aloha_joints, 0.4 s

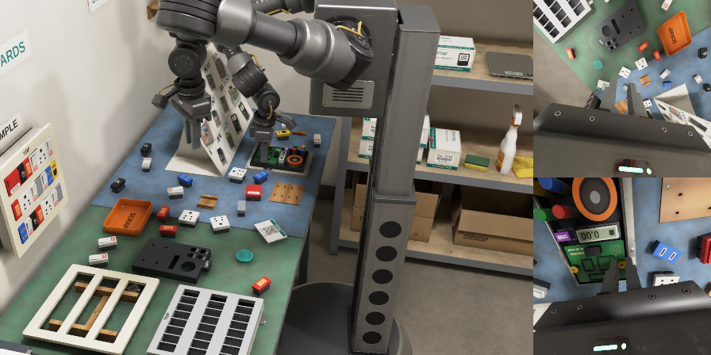R joints 72 9 -129 125 -63 -38 -155, 261 -135 43, 0 0 -100, 4 100 0, 12. L joints 124 36 -126 135 -61 10 -140, 400 255 324, 0 0 -100, 61 -79 0, 20. Torso joints 883. Base. Camera 139 1442 1045, 6 -82 -56, -100 -8 2
[2.168, 0.621, -2.195, 2.351, -1.068, 0.173, -2.439, 0.18, 1.260, 0.149, -2.258, 2.177, -1.101, -0.658, -2.702, 0.11, 0.883, 0.000, 0.000, 0.000]

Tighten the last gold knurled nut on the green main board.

[2.171, 0.621, -2.194, 2.353, -1.069, 0.175, -2.437, 0.18, 1.230, 0.163, -2.214, 2.175, -1.164, -0.663, -2.290, 0.00, 0.882, 0.000, 0.000, 0.000]
